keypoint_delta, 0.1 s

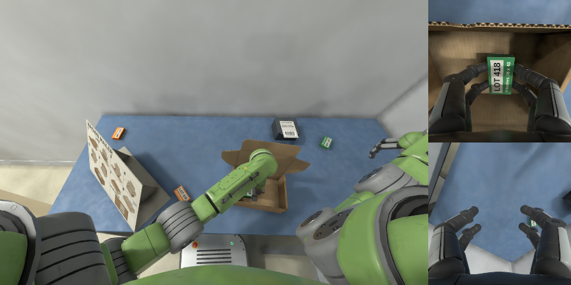R 637 534 273, 0 100 1, -63 -1 78, 73, tips 18 -45 147, 18 44 146, -18 45 147, -18 -45 146. L 157 729 239, 0 100 0, -99 0 17, 40, tips 18 30 146, 18 -27 147, -18 -26 147, -18 30 147. Base. Head -2 56. Camera 773, 0 83 56, 100 0 0

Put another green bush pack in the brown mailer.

R500500500503500497497500504t500500500i500500500m500501500r500500500 L500499500495500501504501499t500502500i500498500m500498500r500501500 B500500500
